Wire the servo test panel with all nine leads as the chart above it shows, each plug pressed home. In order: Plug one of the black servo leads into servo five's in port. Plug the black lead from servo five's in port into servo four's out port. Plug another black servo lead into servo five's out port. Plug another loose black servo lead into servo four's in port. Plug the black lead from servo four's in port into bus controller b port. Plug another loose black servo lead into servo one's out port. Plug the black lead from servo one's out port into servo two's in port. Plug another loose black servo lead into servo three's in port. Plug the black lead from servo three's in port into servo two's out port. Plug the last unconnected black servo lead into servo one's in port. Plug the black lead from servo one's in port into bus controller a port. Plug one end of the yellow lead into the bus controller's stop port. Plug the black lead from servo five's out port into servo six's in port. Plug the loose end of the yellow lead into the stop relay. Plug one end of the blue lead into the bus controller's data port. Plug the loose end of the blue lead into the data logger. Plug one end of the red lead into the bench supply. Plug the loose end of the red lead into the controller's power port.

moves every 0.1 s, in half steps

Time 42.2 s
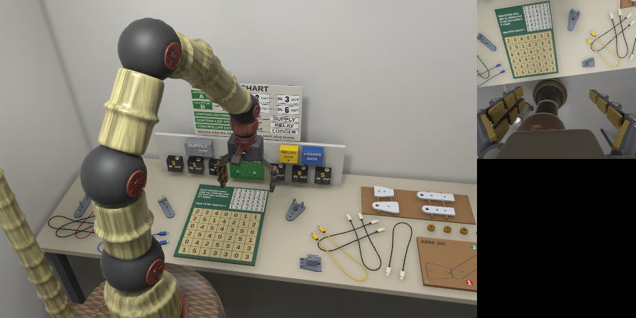C539 R497725496500600501596500472132e457583431

R499498497
B503499500
B510496500
B520491500
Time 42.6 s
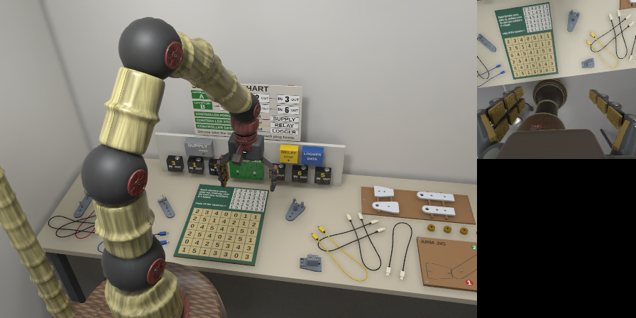C539 R498725498501600501596500472132e459583432

B528488500
B532486500
B532486500
R499494494 B529488500
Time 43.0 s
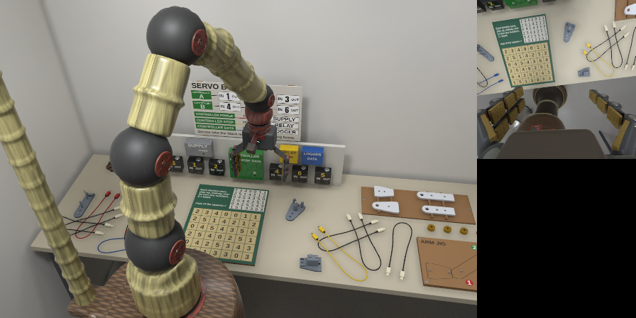C539 R508726510500600500596500472132e467583443

B522491500
B512495500
hold
hold
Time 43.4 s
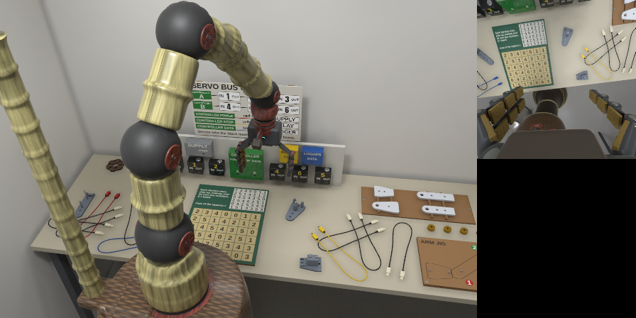C539 R511725513500600500596500472132e471582447

hold
hold
hold
hold
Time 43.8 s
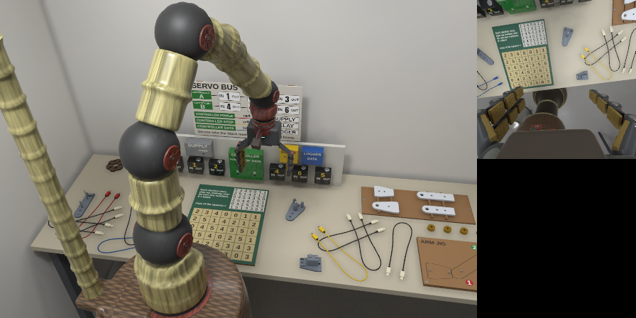C539 R510725513500600500596500472132e471583448

hold
hold
R518512502500500500460
R538532509500500500460
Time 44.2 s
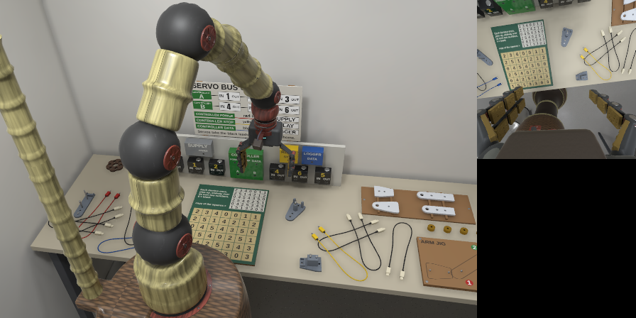C539 R512727513500600500596500472132e472583448

R561552517500498500460
R575562522503494499500
R581568524506492499500
R580568521507490497500
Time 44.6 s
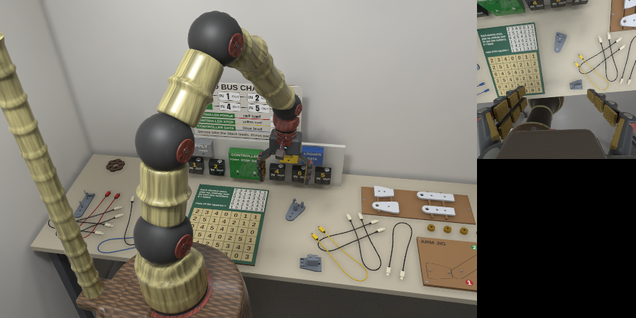C539 R526739518499600501597501475126e484592459

R580566521508488496460
R580566521508486496460
R579568523508486496460
R578568524509486497460
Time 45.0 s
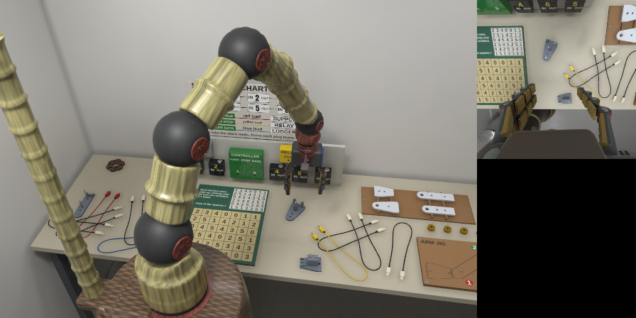C539 R545756523500600506599501486086e498604467

R580568525509486497460
R581566524509484497460
R581566524509484497460
R581566524509486497460
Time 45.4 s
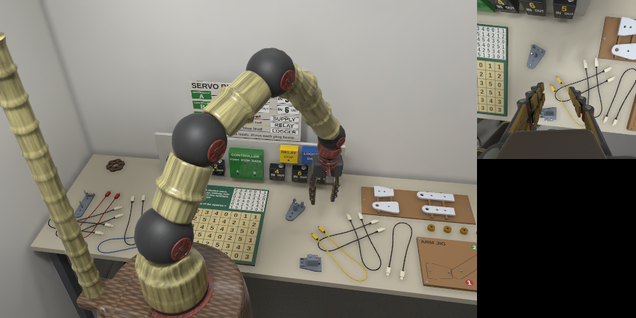C539 R562770528499599511600501497050e511619472

R578566524507486497467
R578566524507486497500
R575566525508488498500
R572566523508488498500
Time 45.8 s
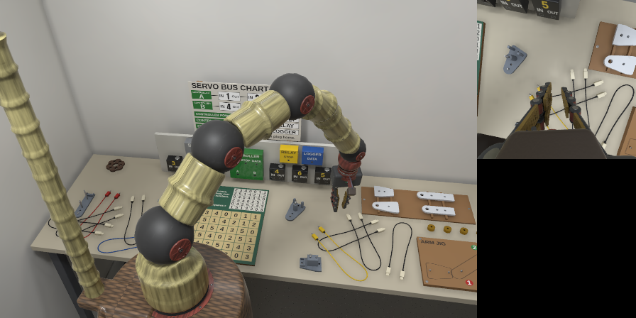C539 R578785533497599515600502506021e524637476

R561558517507490497500
R547550513505494496500
R531534511
R520524506
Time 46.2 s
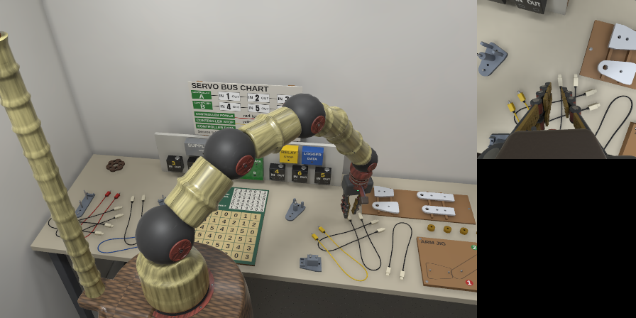C539 R587795536497599517600501510021e530652477

R514514505
R508508503
hold
R500496500
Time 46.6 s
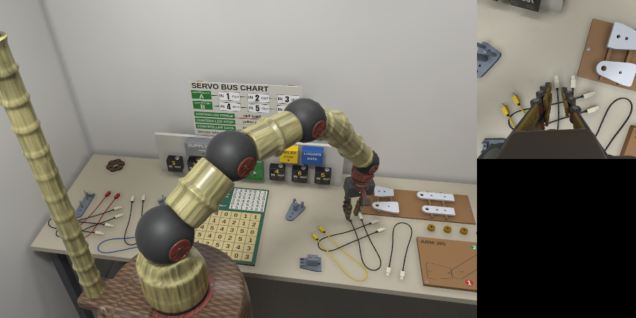C539 R589798537498598517600500510021e532656478

hold
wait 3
R497494498
R495492497
hold
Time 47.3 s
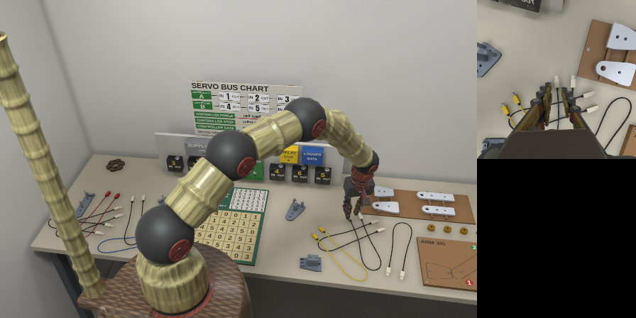C539 R589798536498598517600500510021e531655477

hold
R498496499
hold
R498502499500498500500
R498522499500492500500
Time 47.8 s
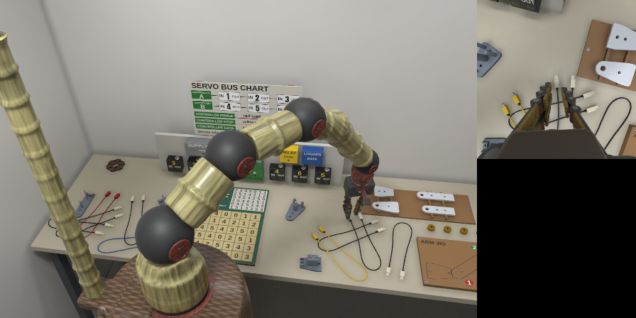C539 R589798537498598517600500510021e532655477

R500536500501490498500
R500538500
R498528499
R497518498
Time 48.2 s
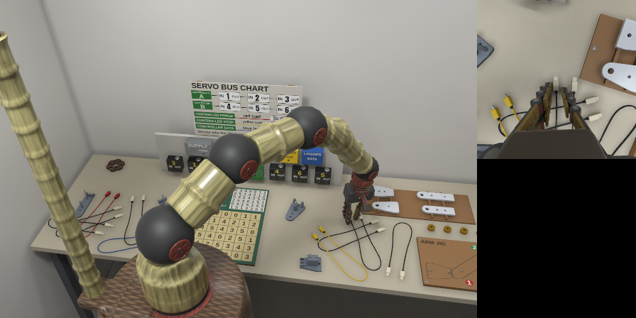C539 R590806537498598517599500515021e533662478

R497508498
R498500499
R498500499500498500500
hold
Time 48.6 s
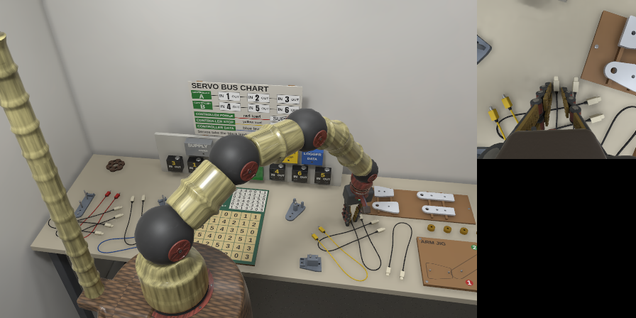C539 R589807537498598517599500515021e533664478

hold
R498500499501500498478
hold
hold
hold
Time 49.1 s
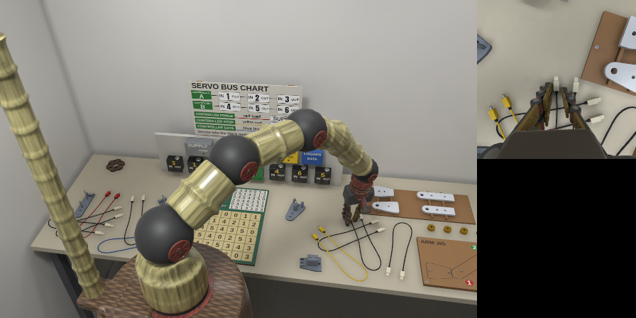C539 R589807537498598517599500515021e533664479

hold
hold
hold
hold
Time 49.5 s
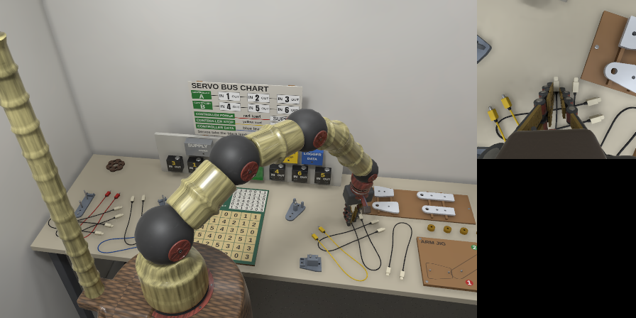C539 R590807537498598517599500515012e533664479

hold
hold
R498488496
R500466493
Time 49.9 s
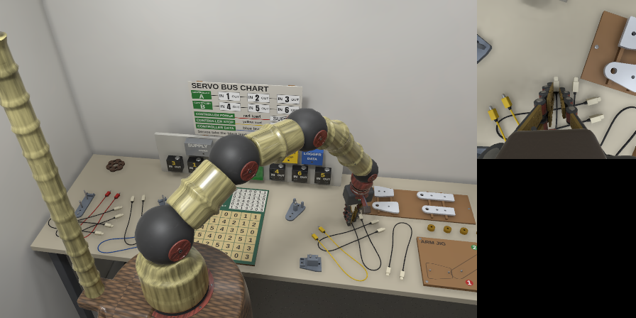C539 R590807537498598517599499515012e533663478

R502438487500502500500
R505414479500506500500
R505404472499508502500
R507396466499510502500
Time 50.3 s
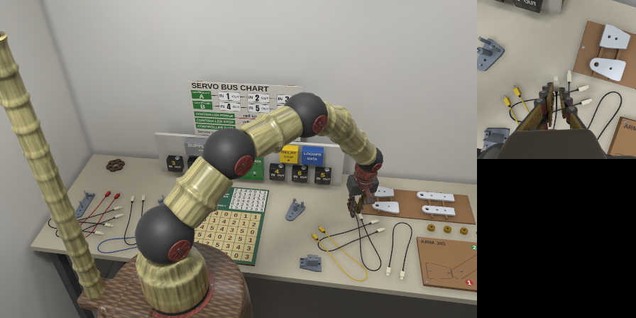C539 R591790532499598518599499511012e531650474

R510394461499514502500
R513392460499516502500
R512390462499516502500
R510388464499516502500
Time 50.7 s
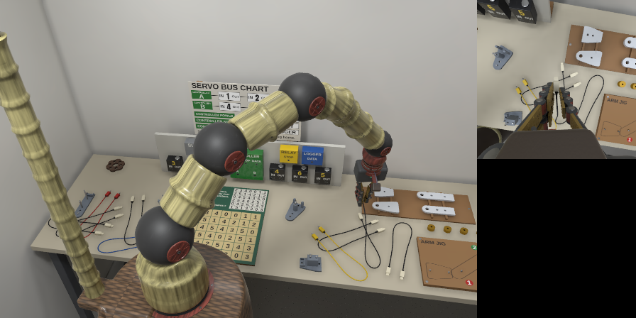C539 R594771525501598518600499501012e528632467

R509388465499516502500
R507386468499516502500
R506386473499518502500
R505384479499520502500
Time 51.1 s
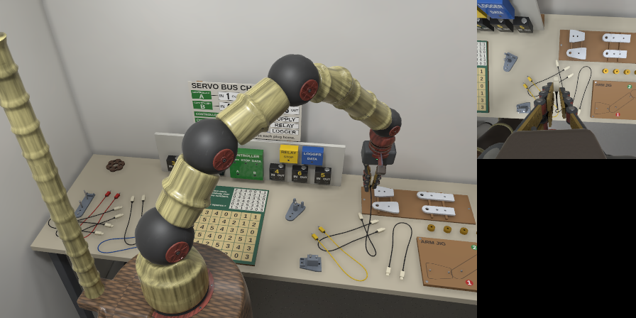C539 R596745518503598518599500487012e522617459

R504384483499520502500
R503382488497518501500
R502382487497518501500
R501382488500520500500
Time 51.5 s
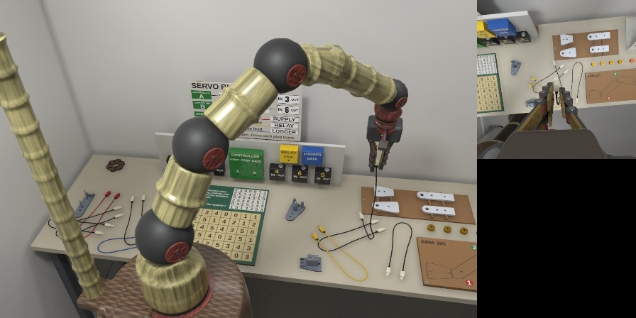C539 R597722515505598517597499474012e515605454

R501382488500520500500
R501382488499520502500
R502382487499520502500
R502382487499520502500
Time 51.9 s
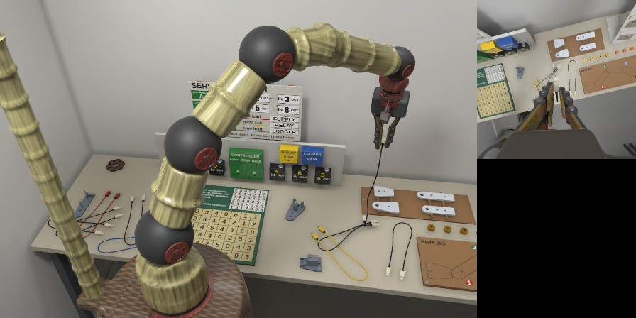C539 R597698513507598517592500460012e508597449

R502382487499520502500
R502380489500522500500
R501384488500522500500
R494384491500520500500
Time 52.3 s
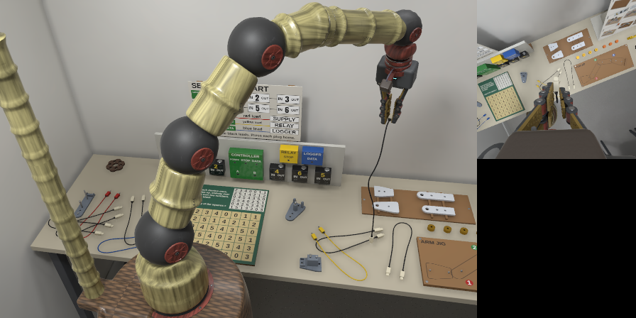C539 R598674511510598515585500447012e503591445

R481392496499518502500
R457412507498518499500
R434438515498518499500
R417468526500516500500
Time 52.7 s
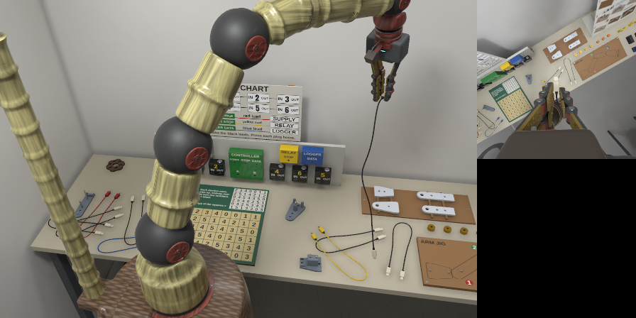C539 R589659513512598514577499436012e495585443

R413490528499514502500
R415506529499514502500
R419508529502514501500
R419508529502514501500
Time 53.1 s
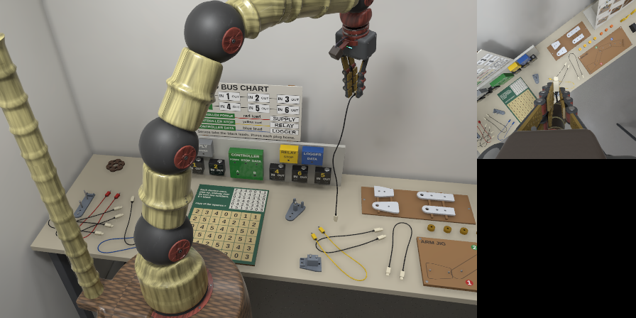C539 R572660520513598512570500429012e485581442

R416508527502514501500
R415508529499514502500
R415508529499512502500
R416508530500512500500
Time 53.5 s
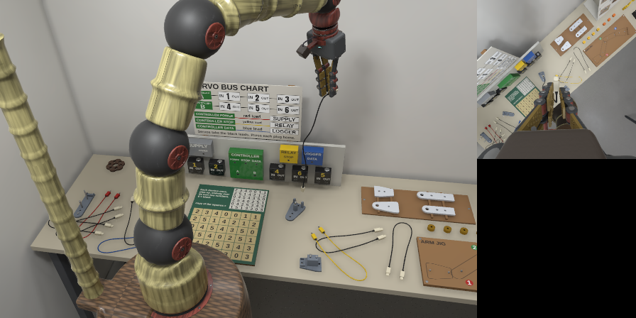C539 R554663526514598510563499422012e476579441

R418510528502512501500
R418508528502512501500
R418508528502512501500
R416508527499510502500
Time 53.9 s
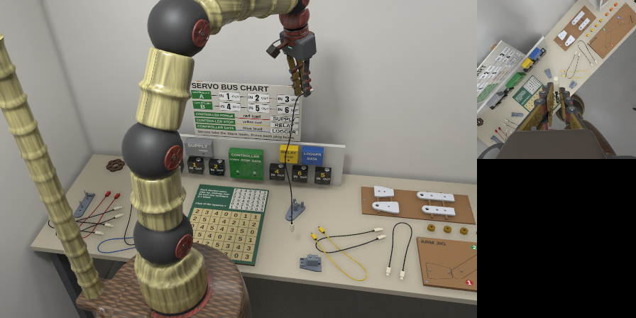C539 R538665533515598510556500417012e470577440

R418508528499510502500
R418510528502510501500
R419510529502508501500
R419508529
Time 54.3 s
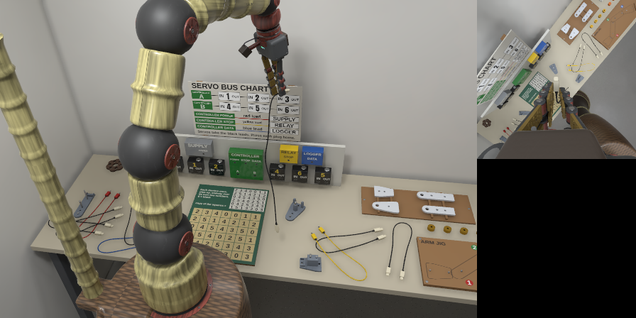C539 R521668540516598509550499414012e464577441

R419508529
R418510528
R419510527
R420508528
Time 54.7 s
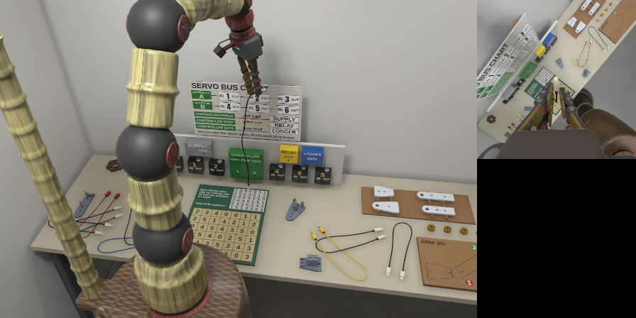C539 R503670546516598509550499414012e460577443

R423508527
R429508526
R439508521
R454504514
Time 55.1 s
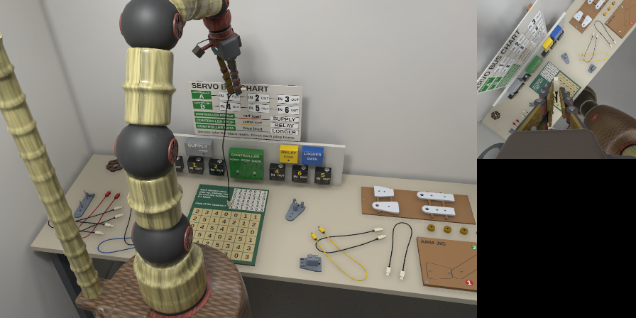C539 R489673552516598508550499414012e457578446

R470502508
R482500505
R489510502
R496530499
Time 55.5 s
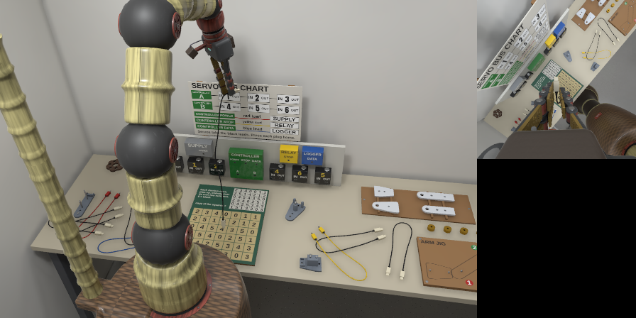C539 R485674553515598509550500414012e456578447

R499540497
R502526497
hold
hold
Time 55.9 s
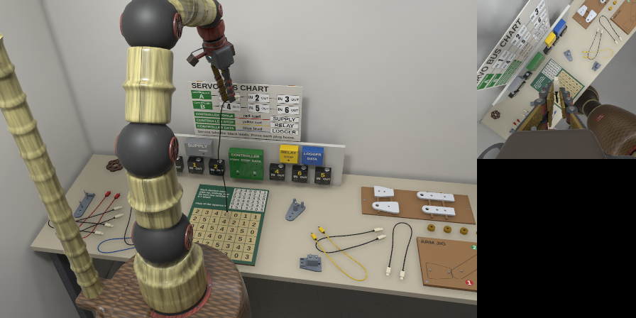C539 R485680554515598509550500414012e456579449

hold
hold
R502498497
R505498496
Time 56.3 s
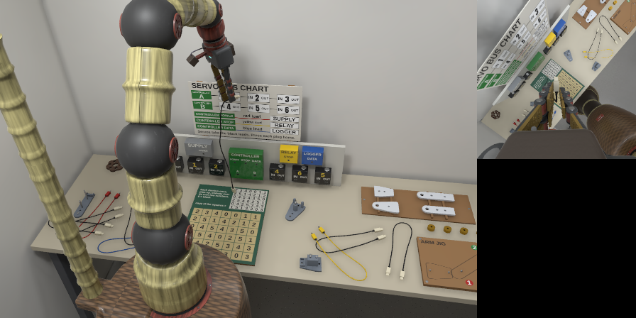C539 R485680553515598509550500414012e456579449

hold
hold
hold
hold
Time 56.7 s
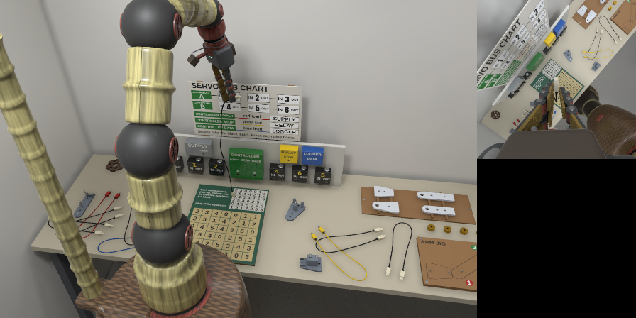C539 R485680553515598509550500414012e456579448

R511542498
R522584500
R540604501
R558590508
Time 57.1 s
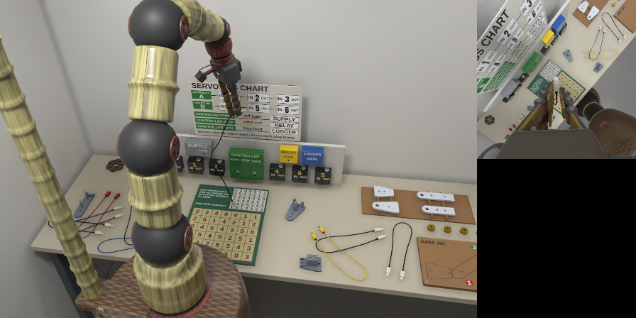C539 R491696554515599508550499414012e459582454

R575576508
R585566507
R591558509503494499500
R593560510501488498500
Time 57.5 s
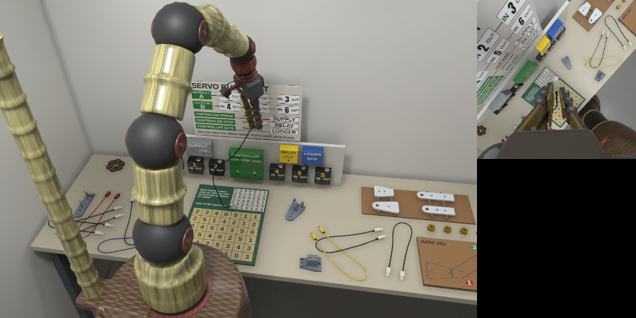C539 R508710557514599509553500415012e467588463

R591562512501480498500
R589568512501474498500
R583572513503468499500
R577574514503466499500
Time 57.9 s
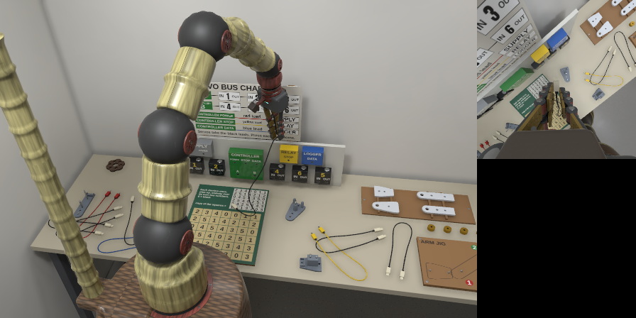C539 R526725560512599511568500427012e478597472

R575578515501464498500
R572578515501464498500
R572582515501464498500
R570582514504462498500
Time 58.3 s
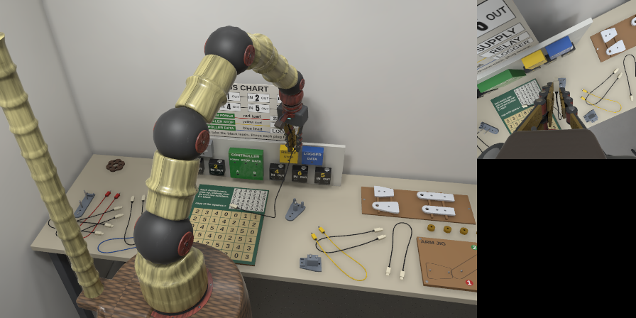C539 R541743564509599514584500446012e490609480

R567586512504462498500
R561586510503464499500
R555590508501466498500
R550594505501470498500
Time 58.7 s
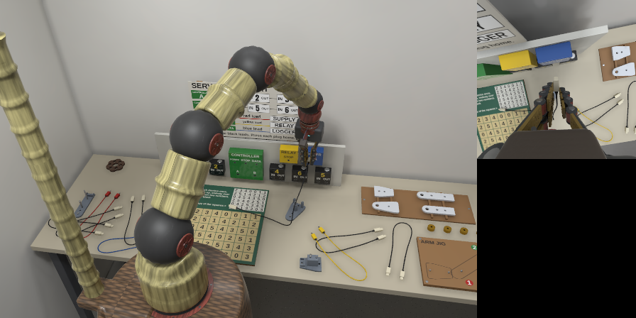C539 R553762566505599516595500469012e501624487

R544596503502474497500
R538594502504480498500
R529588503503488499500
R524580504
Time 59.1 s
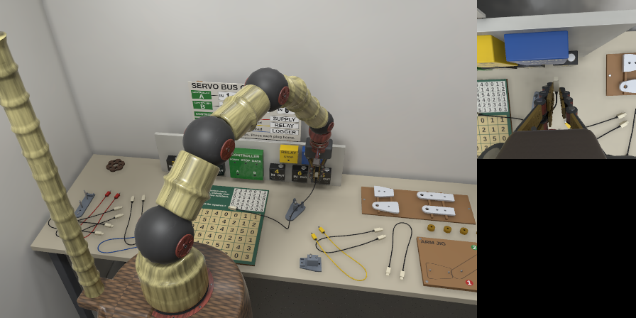C539 R561782567503599517598501481012e510641491

R519570508
R512560508
R506544509
R502532508
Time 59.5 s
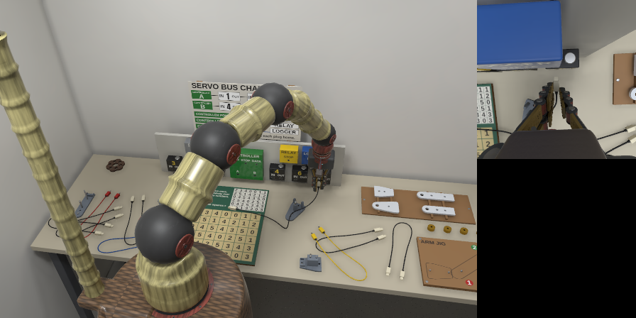C539 R564794569503598517598501481012e513654494

R498518506
R496512502
R499502502501500498500
hold
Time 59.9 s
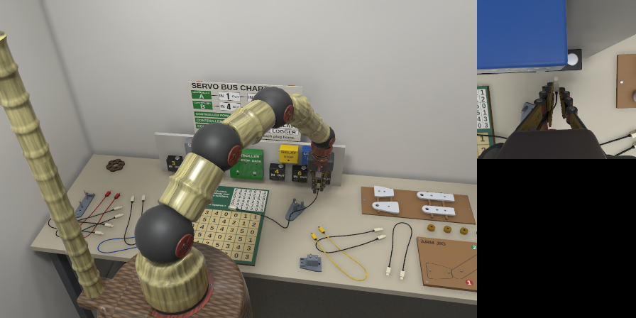C539 R564797570503598518598500481012e514657495

hold
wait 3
R494496498
hold
hold
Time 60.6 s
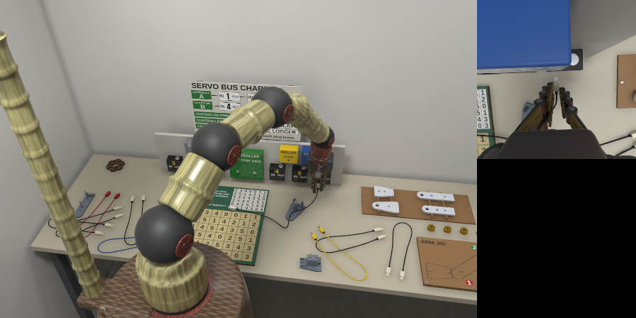C539 R563797570504598518598500481012e513657496

hold
R498496503
R497496505503498499500
R497496508506498499500
R497496505506498499500
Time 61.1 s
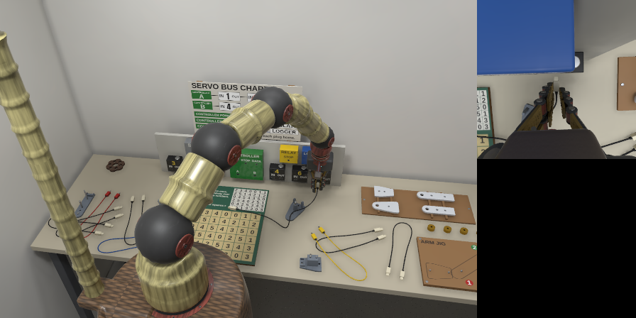C539 R563797571504598519598500481012e513657496

R498496506
R500496510
R500496514
R500496514
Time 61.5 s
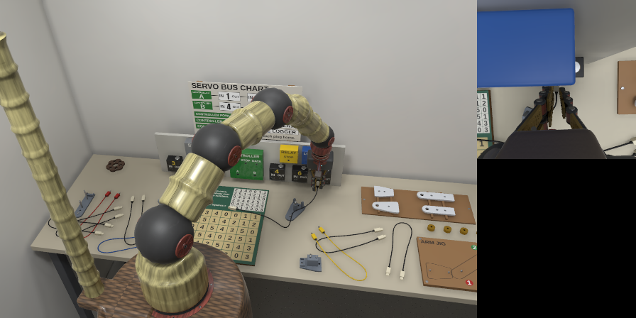C539 R564797573504598520598500482012e513658496

R501496516
R501496520
R502496518
R499496512
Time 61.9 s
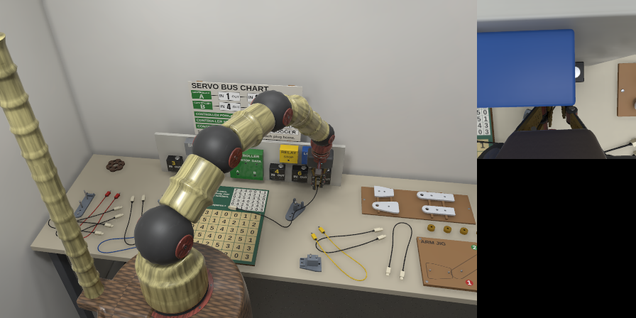C539 R564797575503598519598500482012e513661497

R498496506504500498500
R499496502
R497494501
hold
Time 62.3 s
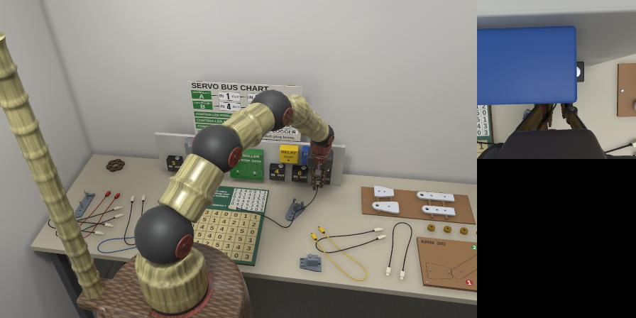C539 R564797575504598520598500482012e513660497

hold
hold
hold
hold
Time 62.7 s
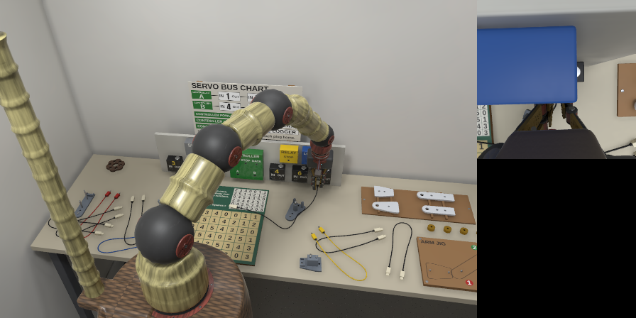C539 R564797575504598520598500482012e513660497

hold
hold
hold
R497494501502500501515
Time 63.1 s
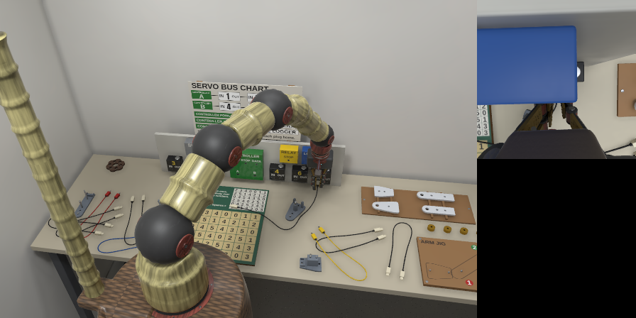C539 R564797575504598520598500482012e513660497

R497494501502500501509
hold
R497494501501500498500
hold
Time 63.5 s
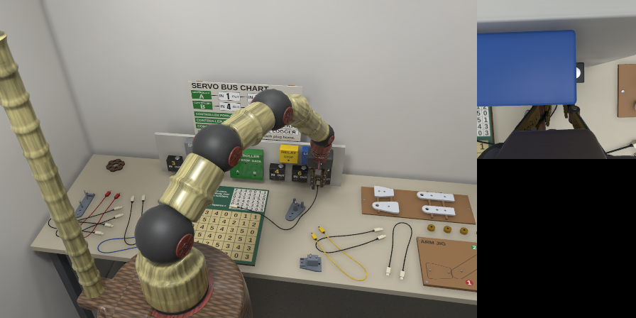C539 R564797576504598520598500482019e513659497

hold
hold
R496478492
R489456485
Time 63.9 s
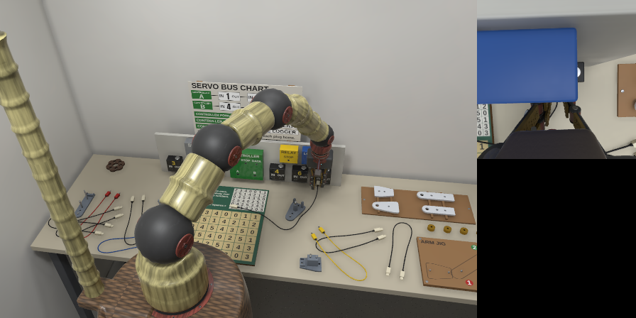C539 R564796575504598520598500482021e513658497

R466446482500490500500
R435456478499478502500
R416472481497468501500
R415484486498464499500
